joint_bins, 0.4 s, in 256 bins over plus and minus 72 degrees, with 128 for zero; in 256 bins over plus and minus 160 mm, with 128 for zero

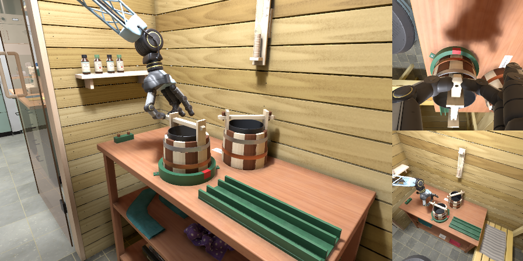R joints -1 45 -41 99 16 45 -5, 629 -391 964, -14 -24 -96, 80 -60 4, 12, tips 0 -20 157, 30 101 174, 0 16 159, -30 97 176. Torso joints 526. Camera -203 -622 1191, 94 14 -31, 14 -99 0

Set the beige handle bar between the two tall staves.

131 128 128 128 128 128 126 0 128 128 128 128 128 128 128 128 128 128 128 128 128
